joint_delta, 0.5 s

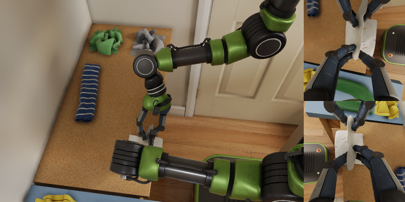R joints -14 3 81 35 -104 -2, 452 7 853, 24 60 -76, 96 0 29, 0, tips 0 -8 146, 12 5 147, -12 7 148. L joints -5 0 89 23 -111 -3, 453 89 853, 27 -43 -86, -95 0 -30, 0, tips 0 7 147, 12 -4 147, -12 -5 148. Torso joints 744. Base. Camera 348 450 1697, 10 -56 -82, -99 -14 -3

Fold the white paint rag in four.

R522639236508506463500t500524487i500482491m500480490 L505635253503504491500t500475486i500518491m500521489 B500500500
